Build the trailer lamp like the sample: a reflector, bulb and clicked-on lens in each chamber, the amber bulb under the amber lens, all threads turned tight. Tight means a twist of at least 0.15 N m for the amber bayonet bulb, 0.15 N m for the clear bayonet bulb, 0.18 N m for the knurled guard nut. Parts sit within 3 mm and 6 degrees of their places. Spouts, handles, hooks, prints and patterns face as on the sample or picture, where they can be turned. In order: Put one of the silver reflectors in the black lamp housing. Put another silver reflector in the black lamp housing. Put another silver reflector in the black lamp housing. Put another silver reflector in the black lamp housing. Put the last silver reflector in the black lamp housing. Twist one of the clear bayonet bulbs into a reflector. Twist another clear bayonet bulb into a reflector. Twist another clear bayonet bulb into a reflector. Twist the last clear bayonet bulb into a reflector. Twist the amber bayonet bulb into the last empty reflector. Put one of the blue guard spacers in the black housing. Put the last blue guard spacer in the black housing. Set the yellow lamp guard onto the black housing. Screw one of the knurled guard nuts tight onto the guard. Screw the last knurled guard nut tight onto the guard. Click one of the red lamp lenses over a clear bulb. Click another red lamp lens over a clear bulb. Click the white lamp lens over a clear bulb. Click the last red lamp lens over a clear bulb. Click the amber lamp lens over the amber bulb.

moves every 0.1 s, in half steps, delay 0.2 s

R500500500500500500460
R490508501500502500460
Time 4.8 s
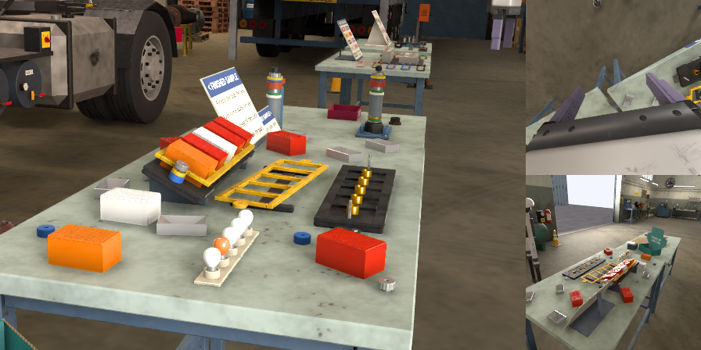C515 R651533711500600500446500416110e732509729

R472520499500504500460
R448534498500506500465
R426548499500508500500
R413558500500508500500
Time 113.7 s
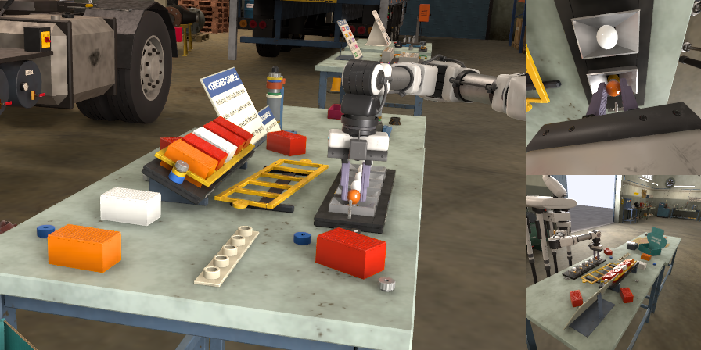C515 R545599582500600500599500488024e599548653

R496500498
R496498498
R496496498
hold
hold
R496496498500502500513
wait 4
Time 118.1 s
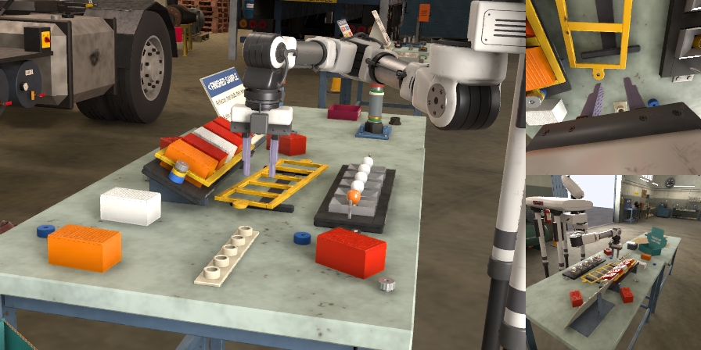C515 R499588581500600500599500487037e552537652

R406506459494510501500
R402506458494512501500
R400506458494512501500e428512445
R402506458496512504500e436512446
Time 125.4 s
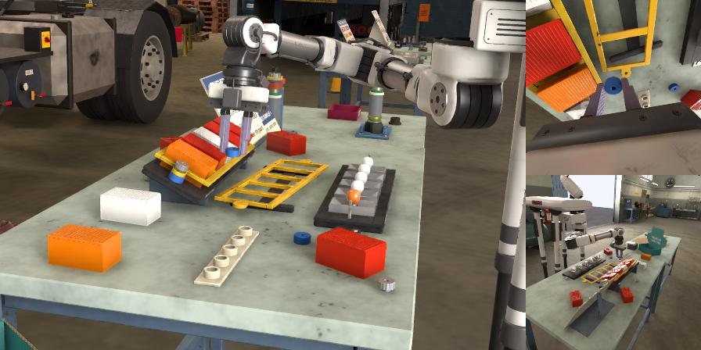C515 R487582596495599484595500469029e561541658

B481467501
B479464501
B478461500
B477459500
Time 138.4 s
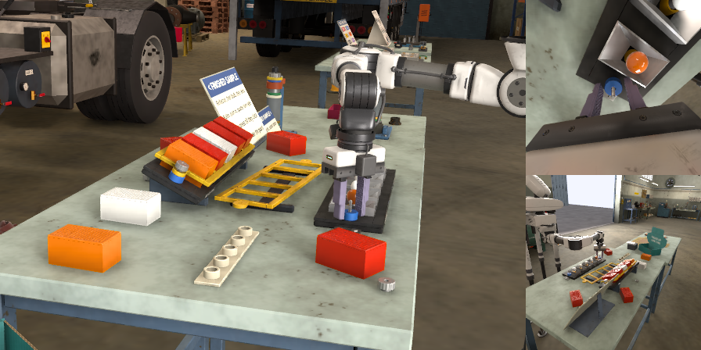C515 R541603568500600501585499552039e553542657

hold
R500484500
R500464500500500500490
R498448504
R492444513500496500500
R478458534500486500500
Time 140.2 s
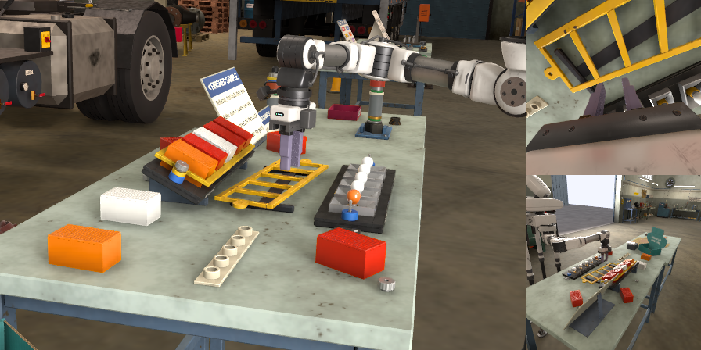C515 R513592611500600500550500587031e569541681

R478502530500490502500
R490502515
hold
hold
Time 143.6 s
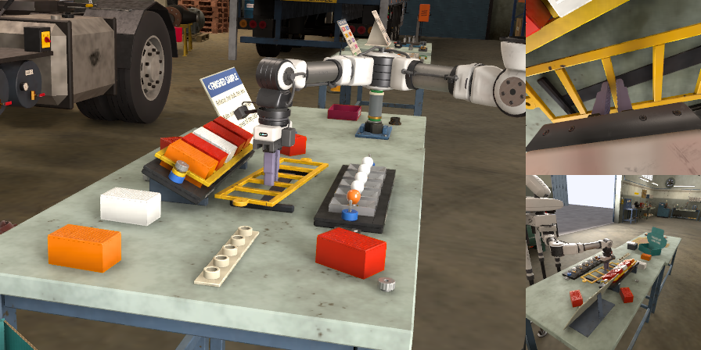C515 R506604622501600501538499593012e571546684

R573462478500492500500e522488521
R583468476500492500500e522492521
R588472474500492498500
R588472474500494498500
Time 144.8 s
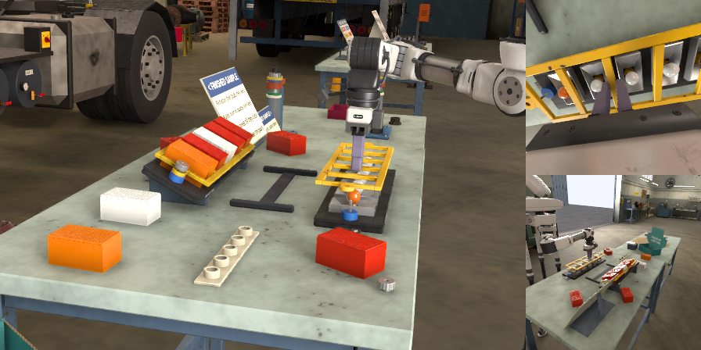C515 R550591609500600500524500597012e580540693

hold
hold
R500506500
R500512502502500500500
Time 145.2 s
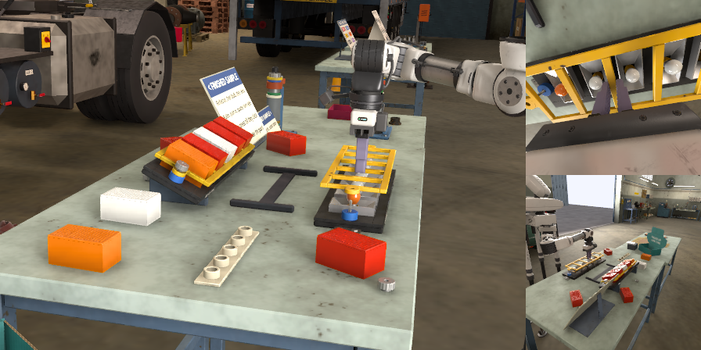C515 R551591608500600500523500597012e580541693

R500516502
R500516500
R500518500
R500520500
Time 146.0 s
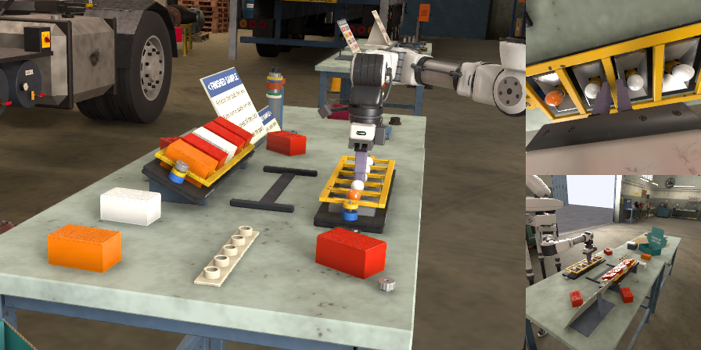C515 R551599608500600501523499597012e580544693

R500502500
hold
hold
hold
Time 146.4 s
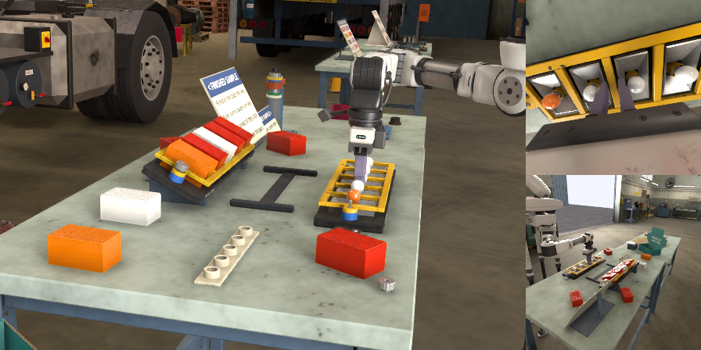C515 R551600608500600501523499597024e580545693

hold
R500484500
R500464496500500500520
R500454482500496500500
R498458462500488500500
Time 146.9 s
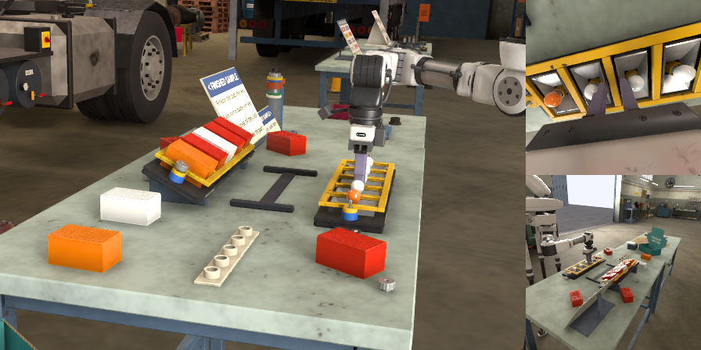C515 R551598608500600501523499597024e580544693

R496476433500478500500
R497494407500470500500e428498425
R496500397500468498500
R496502395500468500500
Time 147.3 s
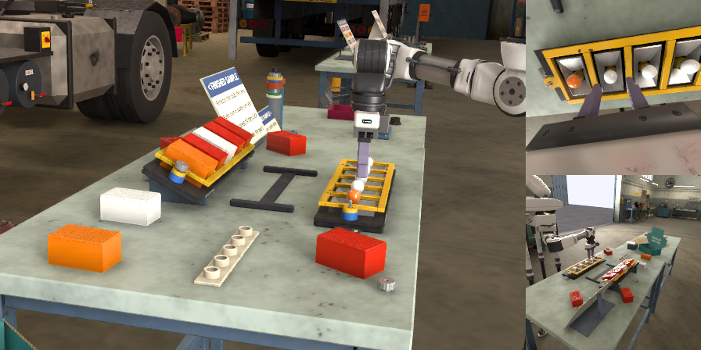C515 R550591600500600501514499599044e573539686

R496502395498466500500
R496500395498466500500
R496500397498468500500
R498500397500468502500e463502403
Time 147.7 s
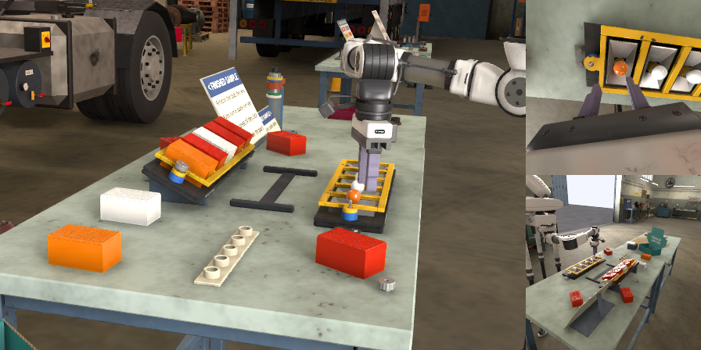C515 R549591574501600501486499599044e558539666

R496500397500466502500e469504400
R496502395498466500500e476508396
R496502395498468500500
R496500397498468500500
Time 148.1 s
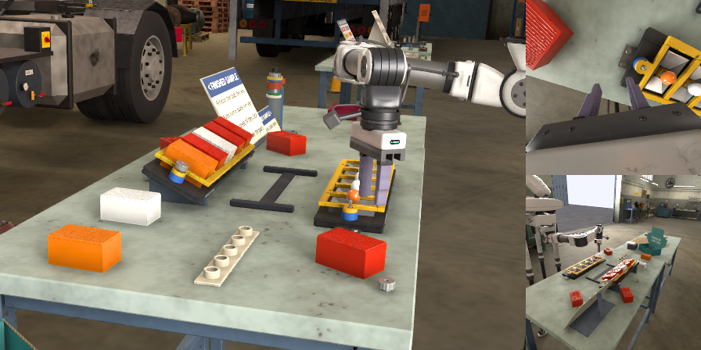C515 R548591552500600501462499592044e549539644

R496500397498466502500
R496500395498468502500
R496500395498470500500
R496502397498472500500
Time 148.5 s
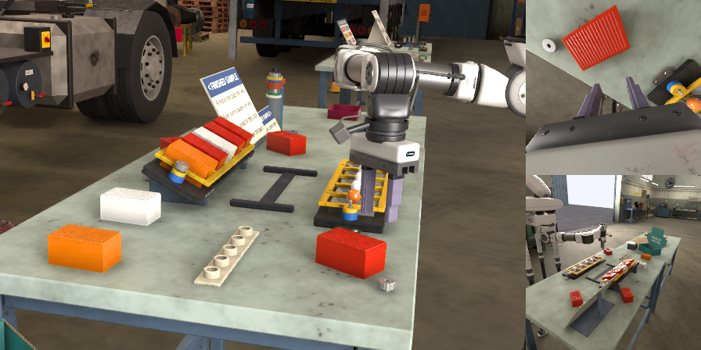C515 R547592529500600501440499580044e547539621

R496506399498474502500
R495510405498472502500
R496516427500470500500
R497522453500470500500
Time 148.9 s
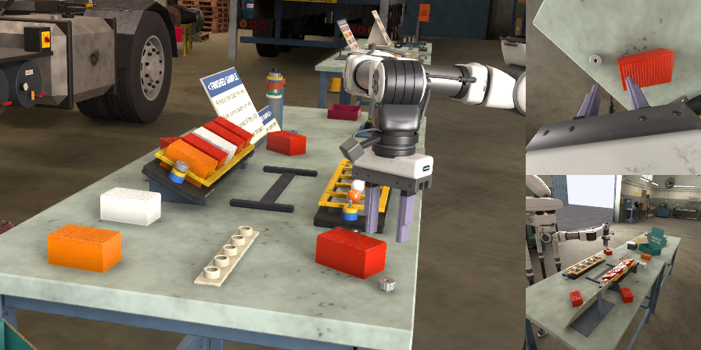C515 R546593507500600500424500565044e550539599

R497528477498476502500
R497530494498486502500
R498520500
R500506502500498500500
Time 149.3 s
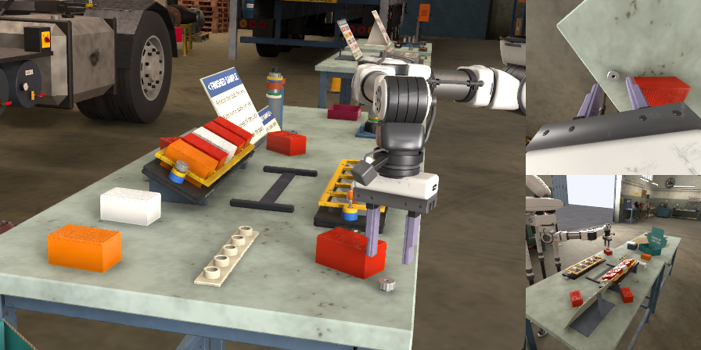C515 R546598498500600501413500549044e554541587

hold
hold
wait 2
R498512500
R498522498
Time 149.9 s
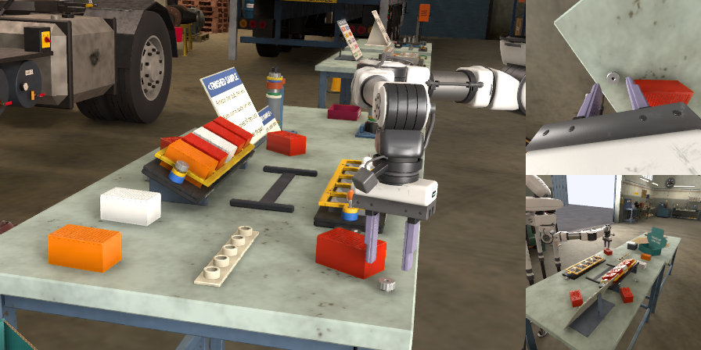C515 R546599498500600500412500548044e554543587

R498530498
R500530500
R500528500
R500522500
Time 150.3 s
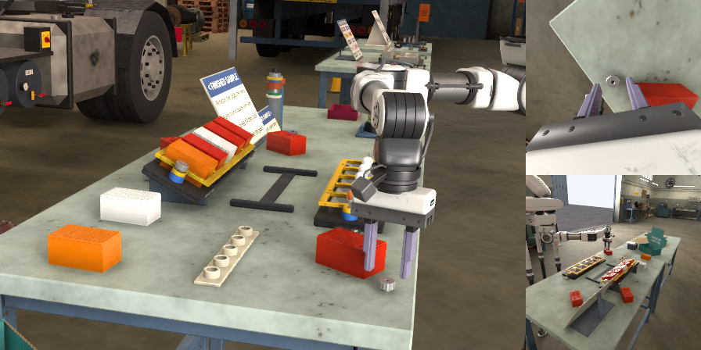C515 R545603498500600501412500548044e554545587

R500512500
hold
hold
R500500500498500500477
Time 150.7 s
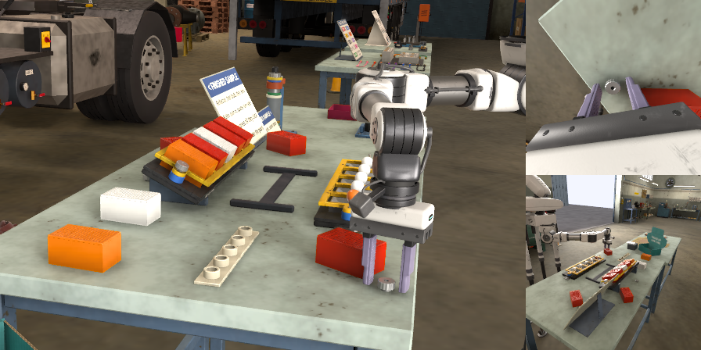C515 R545608498500600501412500548044e554547587

hold
hold
hold
hold
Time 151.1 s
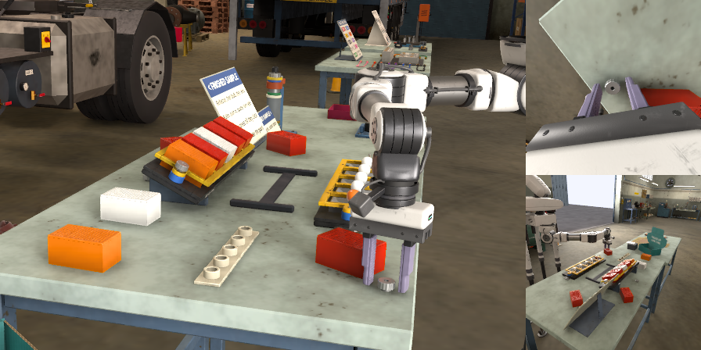C515 R545608498500600500412500548036e554547588

hold
hold
R500500500502500500495
hold
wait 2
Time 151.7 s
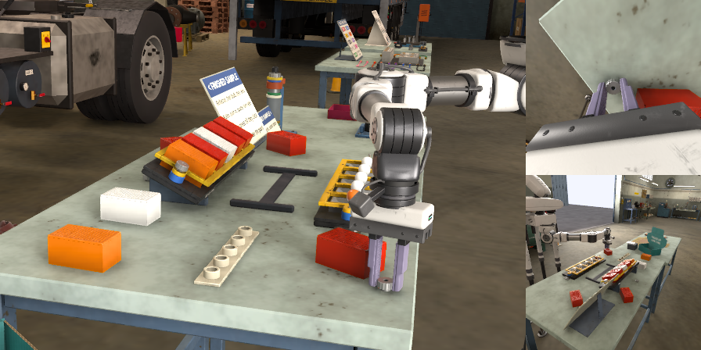C515 R545608498500600500412500548025e554547587

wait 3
R500480500
R501460506
R503442527500488500500
R505432547500476500500
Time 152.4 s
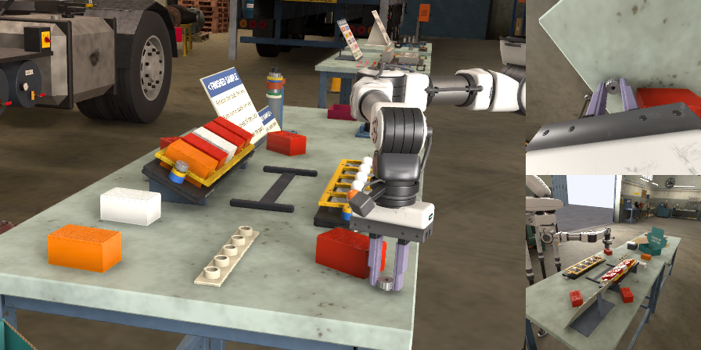C515 R545607498500600500412500548025e554546587

R505428559500470500500e481474556
R506432567500466500500e483476562
R507442575500464500500
R508452584502464500500
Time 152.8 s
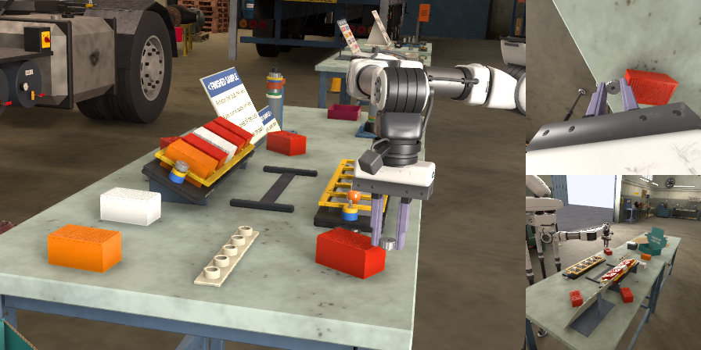C515 R546595505500600500407500537025e551540596

R507464591502464498500
R508476600502464498500
R508486606502464500500
R508492606500466500500
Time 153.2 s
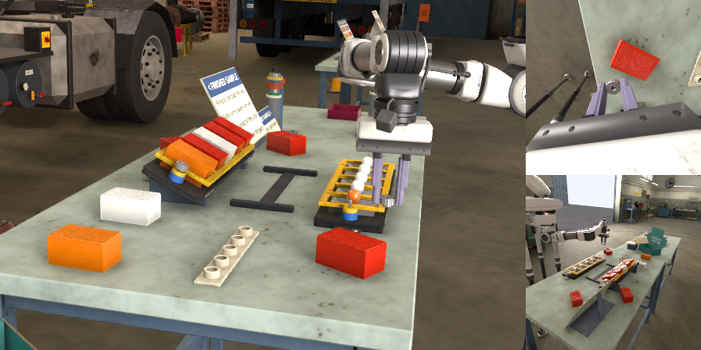C515 R548583521499600500401499511025e548535613

R508498606500466498500e510496606
R508500606502466498500e518486607
R508500608502466500500e524492605
R508502608502466500500
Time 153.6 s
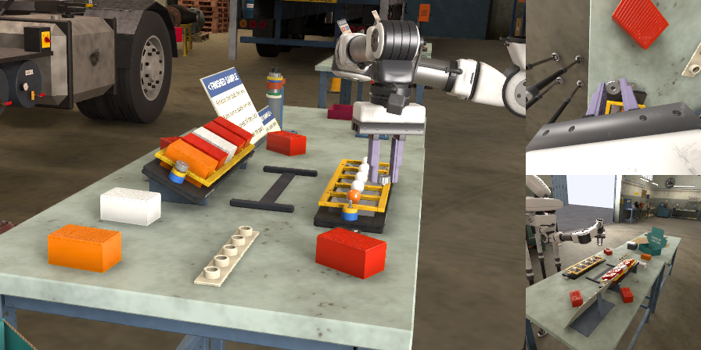C515 R550580547500600499402500482025e548535636

R506502605502464498500
R506502605500464498500e550488607
R508502606500466500500e558484603
R508500606502466500500
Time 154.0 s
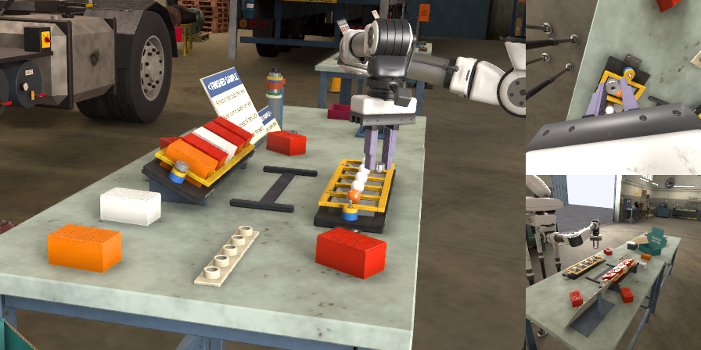C515 R552580567499600500408499460025e555535658

R508500606502464498500e569500595
R506500605500466498500e582492594
R508500606500466500500e585504584
R508500606502464500500e591506581
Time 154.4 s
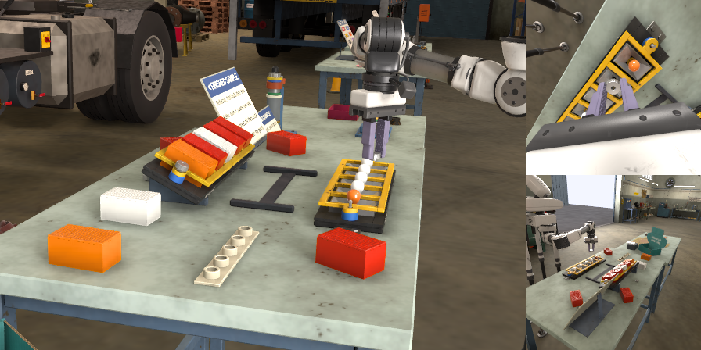C515 R554580593500600500425500434025e569534680

R506500605502464500500e598496572
R506500603502466500500e599504564
R508500604500468500500e608492555
R508502606500470500500e609498547
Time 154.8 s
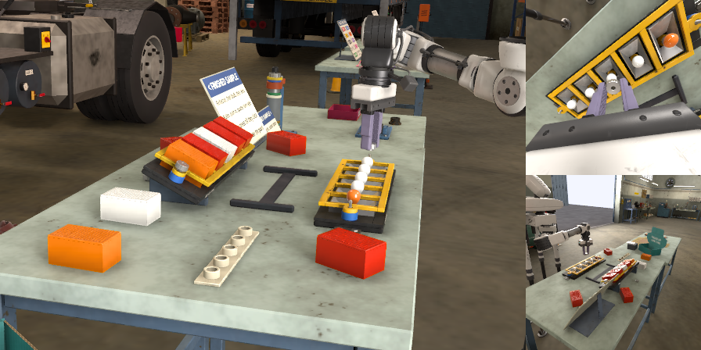C515 R556580616500600500444500417025e589534698

R510504606502468500500e602514538
R512510602502466500500e601504528
R517514595502466500500e600502522
R520516587500464500500e587518514
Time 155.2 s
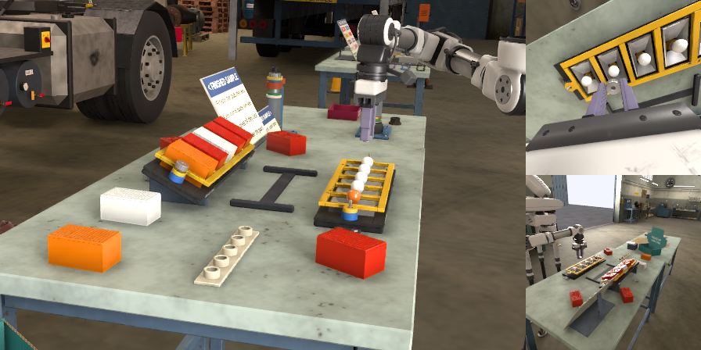C515 R558580639500600500465499406025e613536709

R521522579500466500500e577536511
R522526569502470500500
R518522552502478500500
R512514536502486500500
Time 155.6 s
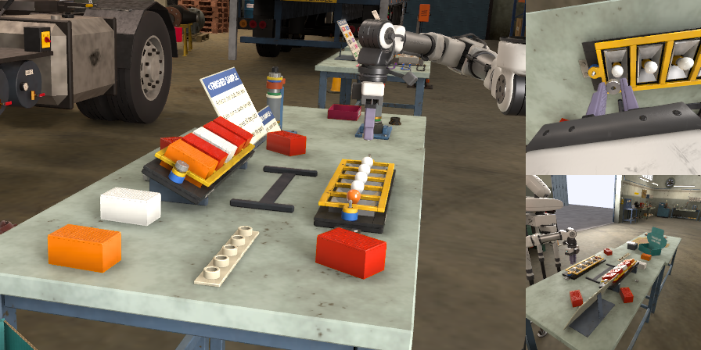C515 R562584658500600499491499400025e633540713

R506508517
R502502504500498498500
hold
R500500500500500500500
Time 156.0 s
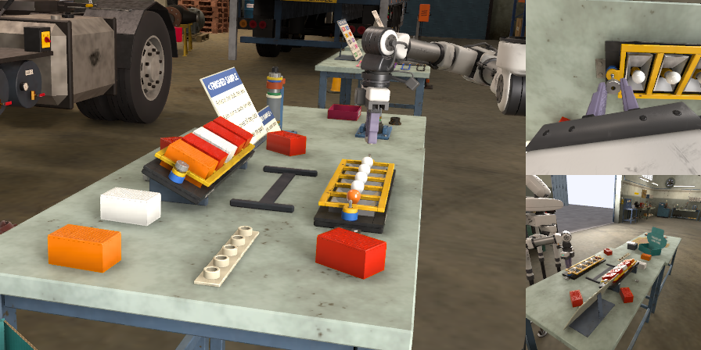C515 R565588666499600500502500400025e641544713

R500502500
R500510500
R500520502
R500524502
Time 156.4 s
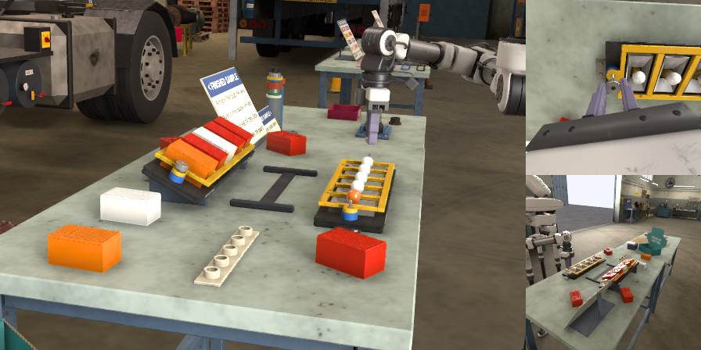C515 R565588666500600500502500400025e641544713

R500524500
R500520500
R500518500
R500518500
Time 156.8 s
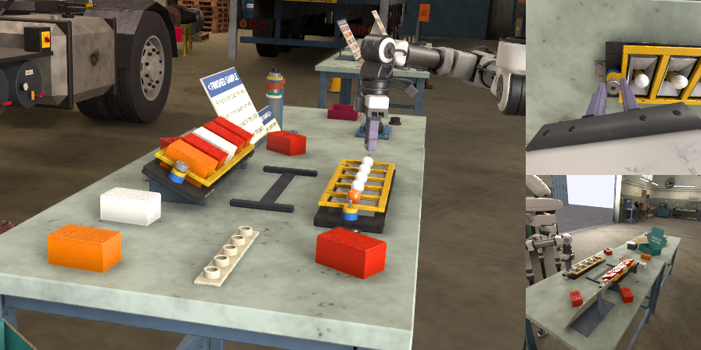C515 R565592667500600500502500400025e641546713

R500518500
R500512500
hold
hold
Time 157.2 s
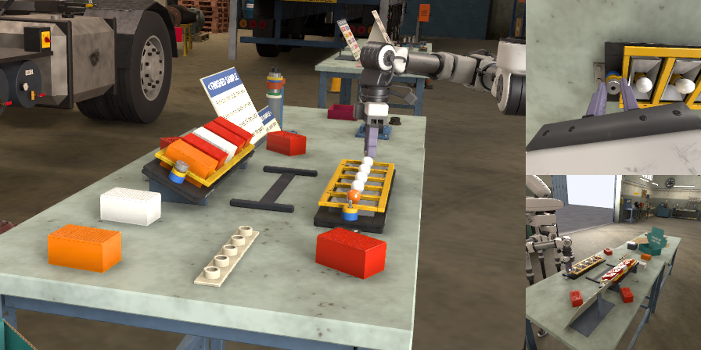C515 R565596666500600500502500400025e642549713

R500504500500546500492
R500504500500592500500
R500504500500610500500e502498500
R500504500500612500500
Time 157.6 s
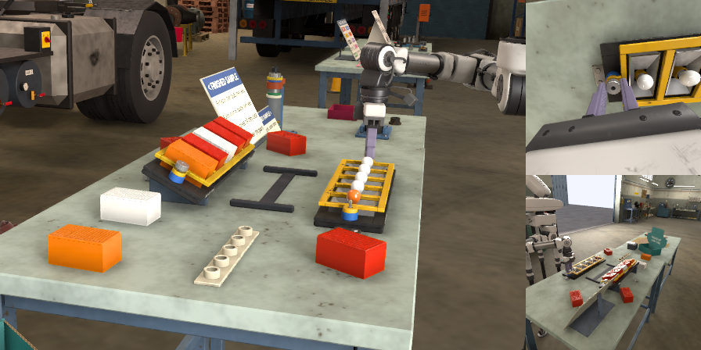C515 R566596666500600500489500401025e642548713

R500504500500612500500
R500504500500612500500
R500504500500612500500
R500504500500612500500
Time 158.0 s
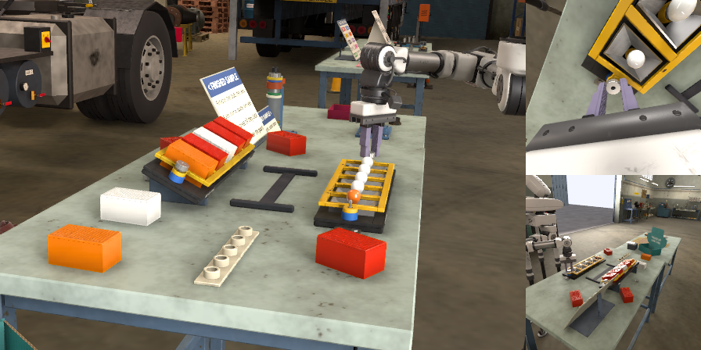C515 R566597666500600500414500449025e642546713

R500504500500612500500e500496500
R500504500498612500500
R500504500498612500500
R500504500500612500500
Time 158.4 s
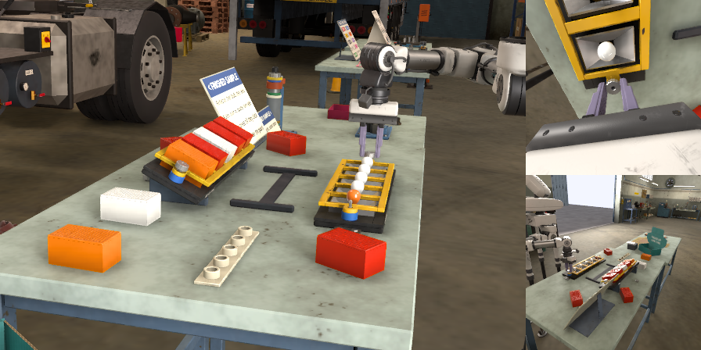C515 R566597667500600500404500529025e642544713

R500504500500612500500
R500504500500612500500e502494500
R500504500500612500500
R500504500500610500500
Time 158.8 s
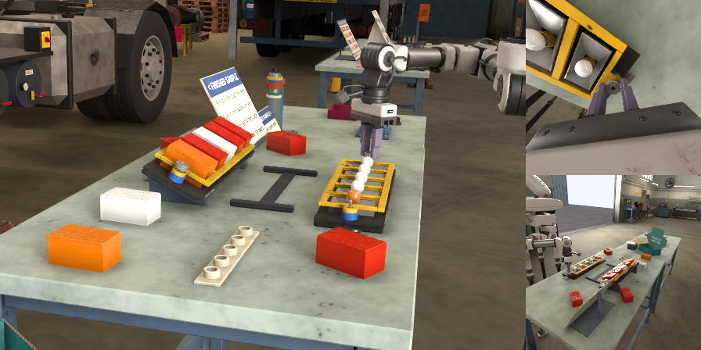C515 R566597667500600500456500590025e643541713

R500504500498610500500
R500504500498612500500
R500502500500612500500
R500502500500612500500e498488498
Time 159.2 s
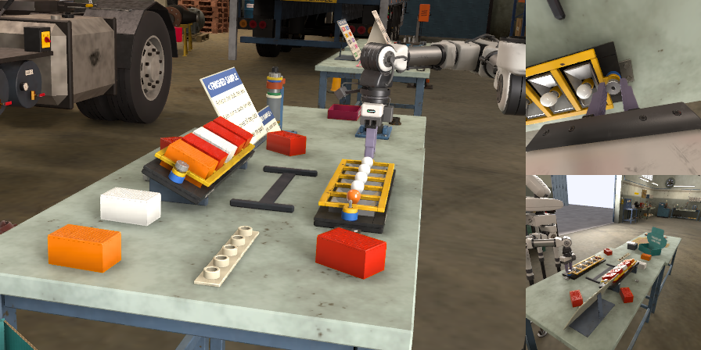C515 R566597666500600500536500593025e643538712

R500502500498612500500
R500502500498612500500
R500502500498612500500
R500502500500612500500
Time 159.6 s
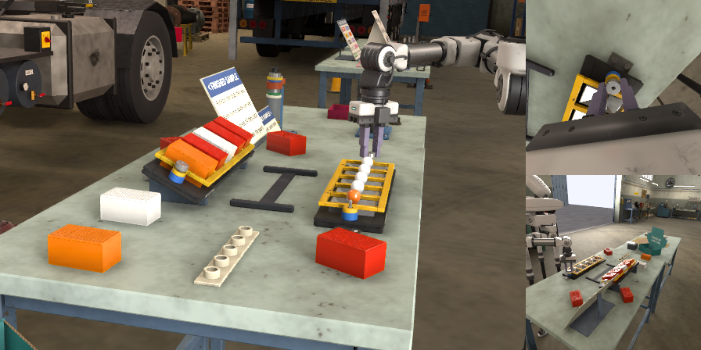C515 R566597666500600500593500536025e643535712

R500502500500610500500e498482496
R500500500498602500510
R500500500498564500508
R500500500500524500500
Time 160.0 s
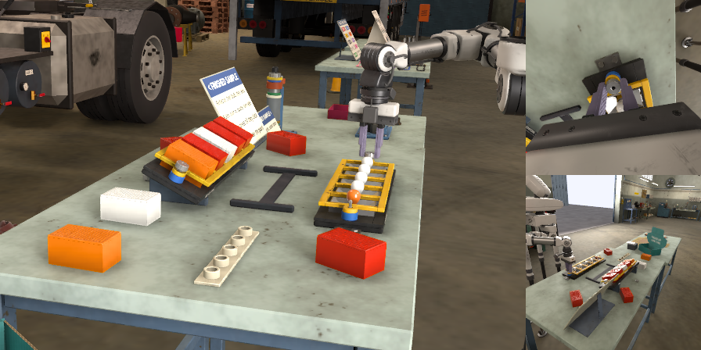C515 R566597667500600500590500456025e644530711

hold
hold
hold
hold
